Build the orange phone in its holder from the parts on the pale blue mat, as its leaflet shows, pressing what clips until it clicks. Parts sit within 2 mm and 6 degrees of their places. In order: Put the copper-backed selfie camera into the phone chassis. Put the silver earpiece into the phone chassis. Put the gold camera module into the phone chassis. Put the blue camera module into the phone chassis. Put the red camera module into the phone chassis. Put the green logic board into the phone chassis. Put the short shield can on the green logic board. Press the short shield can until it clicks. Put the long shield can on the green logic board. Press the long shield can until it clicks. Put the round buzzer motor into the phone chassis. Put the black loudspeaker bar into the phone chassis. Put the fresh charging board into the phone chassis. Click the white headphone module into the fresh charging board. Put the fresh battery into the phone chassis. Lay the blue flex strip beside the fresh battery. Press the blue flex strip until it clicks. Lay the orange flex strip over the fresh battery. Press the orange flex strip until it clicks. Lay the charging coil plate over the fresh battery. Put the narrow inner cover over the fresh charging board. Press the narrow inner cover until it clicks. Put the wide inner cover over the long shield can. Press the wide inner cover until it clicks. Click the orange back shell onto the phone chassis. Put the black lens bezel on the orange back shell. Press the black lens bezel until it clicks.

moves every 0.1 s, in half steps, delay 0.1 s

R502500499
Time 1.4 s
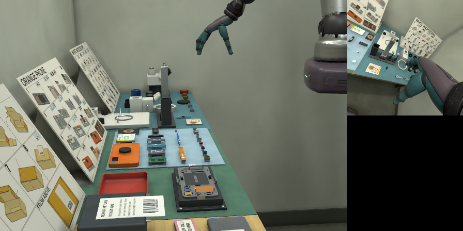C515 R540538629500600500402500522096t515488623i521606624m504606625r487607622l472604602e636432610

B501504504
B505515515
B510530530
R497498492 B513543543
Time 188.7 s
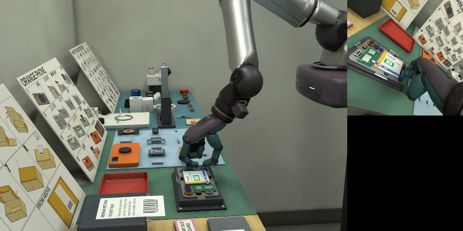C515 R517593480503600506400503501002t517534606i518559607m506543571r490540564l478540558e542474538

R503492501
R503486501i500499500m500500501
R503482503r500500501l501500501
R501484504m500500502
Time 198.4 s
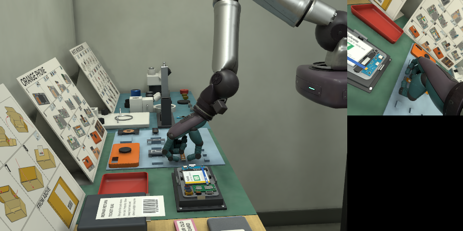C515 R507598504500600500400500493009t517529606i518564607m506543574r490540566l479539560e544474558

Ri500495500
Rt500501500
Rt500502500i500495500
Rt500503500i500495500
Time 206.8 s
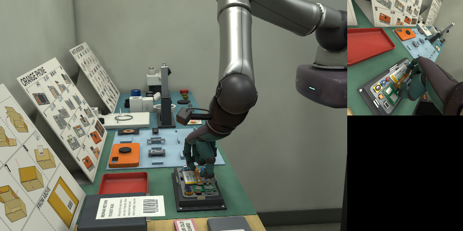C515 R515591464498600500459499591017t517524606i517569608m507543574r490540566l479539559e541489512

R501506515502548499500
R502510510500528500500
R502512506500514500500
R501508504
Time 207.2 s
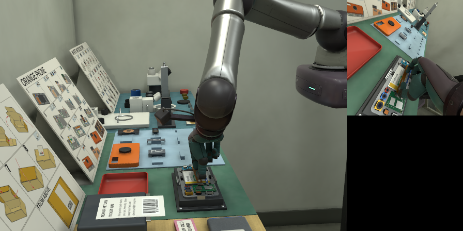C515 R515592467499600502490498600017t517524606i517569608m507543574r490540566l479539559e540494511

R503506501
hold
Ri500501500
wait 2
R501506502
R501510502
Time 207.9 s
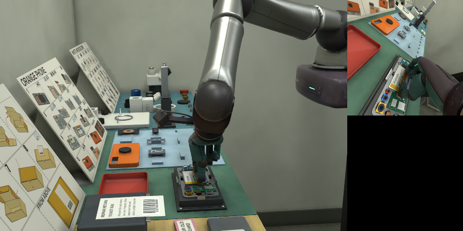C515 R515593467499600502493498600017t517525606i517570607m507543574r490540566l479539559e540495510

R501516502
R503522503
R503526503
R503526501t501499502
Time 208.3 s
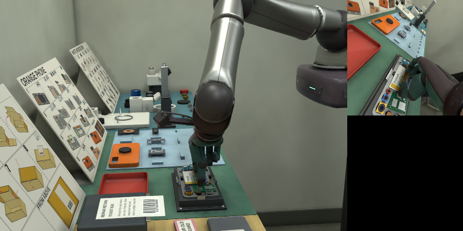C515 R515594467499600502493498600017t517525605i517570606m507543574r490540566l479539559e540496510

Rt501500501i500499501
Rt500503501i500497501m500500498r500500498l500500498
R501522504t501505500i501494500m500500497r500500497l501500497
R501516504t501505501m500500497
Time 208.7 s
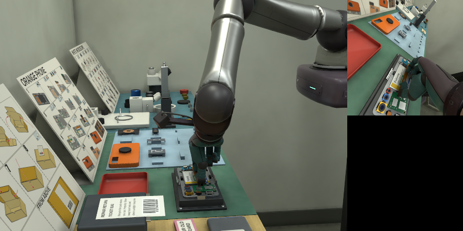C515 R515594467499600501493499600016t516526604i517571605m507543574r490540566l479539559e540496510

R502510506m500500497r500500497l501501497
R502502506m500500497r500500497
R502498506m500500497l500500498
R503496503t501501501i500499501m500500497r500500497l500500498
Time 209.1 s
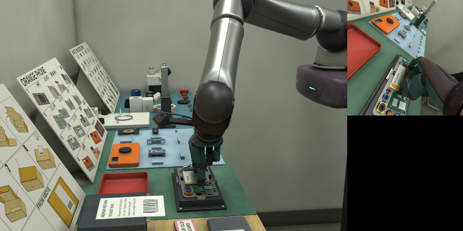C515 R515594467499600502493498600011t517528604i518566605m507543570r490540562l479540555e540496510

Rt500499501i499501501m500500497l500500498
Rt500495502i499505502m499500506r500500505l500499504
Rt500495502m500500506l500499505
Rt500494502m500500506
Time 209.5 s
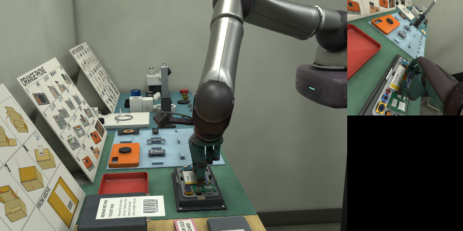C515 R515593467499600502492498600013t517527606i517567607m506543570r491540562l479539556e540496510

Rt500495501m500501503
R501500502t500495501r500500501l500500502
Rl500500501
Ri500501501
